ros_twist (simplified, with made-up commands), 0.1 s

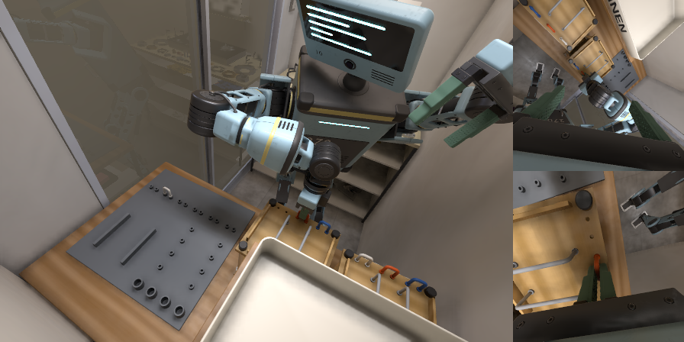R 422 -120 211, 0 0 -100, -90 43 0, 7. L 498 9 582, 3 -43 -90, 22 -88 42, 110. Base. Camera 851 -291 780, -72 2 -70, -7 99 10

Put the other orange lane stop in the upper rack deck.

right_twist: {linear: {x: 0.000, y: 0.000, z: 0.000}, angular: {x: 0.00, y: 0.00, z: 0.00}}
right_gripper: {position: 0.022}
left_twist: {linear: {x: 0.000, y: 0.000, z: 0.000}, angular: {x: 0.00, y: 0.00, z: 0.00}}
left_gripper: {position: 0.110}
cmd_vel: {linear: {x: 0.000, y: 0.000}, angular: {z: 0.00}}
